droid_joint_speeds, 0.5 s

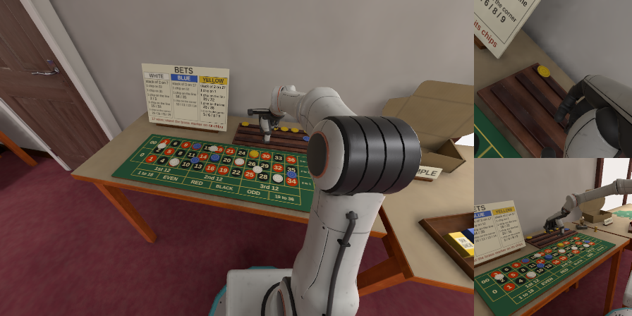R joints 2 15 95 -5 39 -17, 721 12 51, 0 0 -100, 100 4 0, 29, tips 23 31 155, 23 101 157, 9 62 105, -14 58 90, -30 55 83. Torso joints 335. Base. Camera 24 155 565, 73 -1 -69, -2 -100 0

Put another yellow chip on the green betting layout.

[0.17, 0.54, -0.77, 0.06, 0.29, -0.31, 0.79, 0.000, 0.000, 0.000, 0.000, 0.000, 0.000, 0.000, 0.000, 0.002, 0.000, -0.002, 0.004, -0.001, 0.002, 0.003, 0.000, 0.000, 0.000, 0.000]
